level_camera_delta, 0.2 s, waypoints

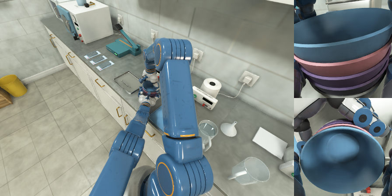R 21 599 623, 0 100 0, -68 0 73, 115, tips 0 -71 116, 15 70 117, -15 71 117. L 18 656 608, 21 12 97, 97 10 -22, 114, tips 0 72 116, 15 -68 119, -15 -62 117. Camera 719, 0 76 65, 100 0 0

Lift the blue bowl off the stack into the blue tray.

R501500500i500500500m500499500 L500501500500500500497t500500500i500497498m500504500
